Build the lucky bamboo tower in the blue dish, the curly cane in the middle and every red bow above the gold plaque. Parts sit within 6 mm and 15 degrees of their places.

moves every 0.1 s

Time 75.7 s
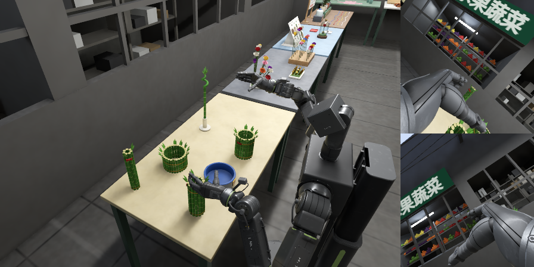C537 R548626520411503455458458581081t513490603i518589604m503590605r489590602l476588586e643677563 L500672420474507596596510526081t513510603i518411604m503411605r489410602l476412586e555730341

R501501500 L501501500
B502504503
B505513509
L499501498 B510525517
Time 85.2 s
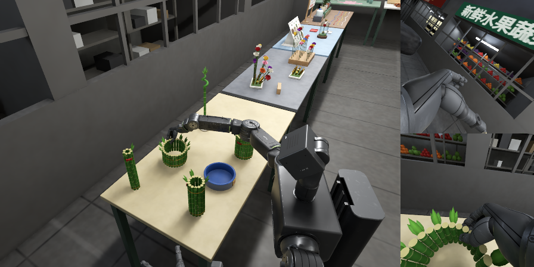C537 R454724539457584467438499579008t511528605i518549607m503549606r489545600l477563592e560692515 L469672342449507586586510550081t513510603i518411604m503411605r489410602l476412586e544730281

R502496500499500499500
hold
hold
R501499499
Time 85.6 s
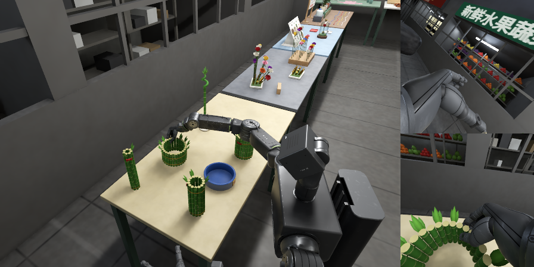C537 R454723539457584466438500579008t511529605i519550607m503549606r489545600l477563592e560692515 L469672342449507586586510550081t513510603i518411604m503411605r489410602l476412586e544730281

hold
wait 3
R501499498
hold
hold
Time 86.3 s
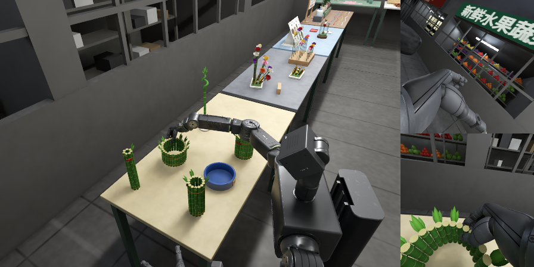C537 R454723538457584467438500579008t511529605i519550607m503549606r489545600l477563592e560692515 L469672342449507586586510550081t513510603i518411604m503411605r489410602l476412586e544730281

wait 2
R502498500 L501500499
R502495500e501494500 L501496499e500496500
R502490500e501489500 L501491499e500491500
R502484499e500483500 L502486499e500485500
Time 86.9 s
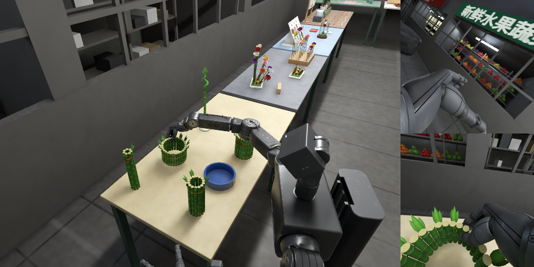C537 R454722538457584466438500579008t511529605i519550607m503549606r489545600l477563592e560690515 L469670342449507586586510550081t513510603i518411604m503411605r489410602l476412586e544729281

R501479499e500479500 L502480499e500480500
R501473499e500475500 L502475500e499474499
R501468500e500472500 L501469500e497469498
R502466500e500470500 L501467499e496467498
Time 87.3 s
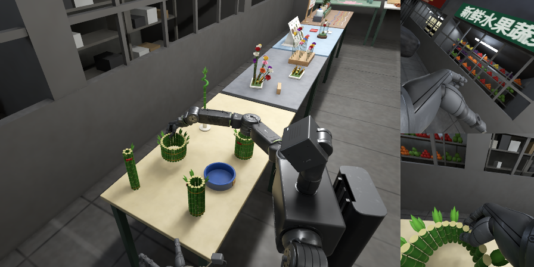C537 R454713538457584467438500579008t511529605i519550607m503549606r489545600l477563592e560683515 L469661343449507586586510550081t513510603i518411604m503411605r489410602l476412586e543721280

R502468500e500471500 L501469499e498469499
R502468499e500470500 L502470499e499470499
R501471499e500471500 L502472499e500472500
R501471499e500472500 L502472499e500472500
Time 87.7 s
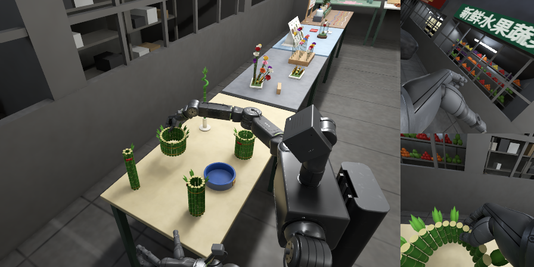C537 R454703538457584467438500579008t511529605i519550607m503549606r489545600l477563592e560674516 L469652342449507586586510550081t513510603i518411604m503411605r489410602l476412586e543711280

R501472499e500472500 L501474499e501473501
R501471499e500471500 L501473499e500472500
R502472499e500472500 L501473499e500473500
R502472500e500473500 L502473499e500473500
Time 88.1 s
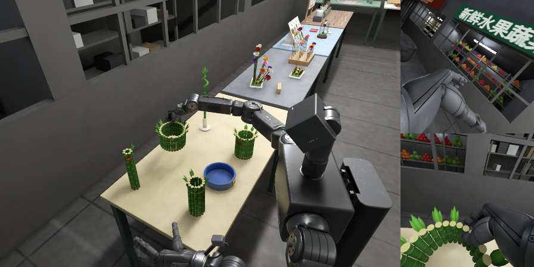C537 R454695538457584467438500579008t511529605i519550607m503549606r489545600l477563592e560665515 L469643342449507586586510550081t513510603i518411604m503411605r489410602l476412586e543703280

R502471500e500473500 L502472500e499472500
R501471500e500472500 L502473500e500472500
R501472499e500472500 L501474499e501473500
R501471499e500472500 L501473499e500472500
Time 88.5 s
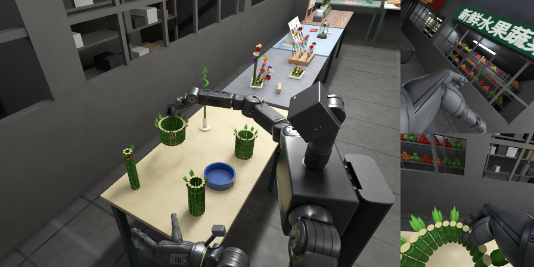C537 R454686538457584467438500579008t511529605i519550607m503549606r489545600l477563592e560656515 L469634343449507586586510550081t513510603i518411604m503411605r489410602l476412586e543694280

R502472499e500472500 L501473499e500473500
R502471499e500472500 L502472499e500472500
R502471499e500471500 L502472499e500472500
R501471500e500471500 L502473499e500472500
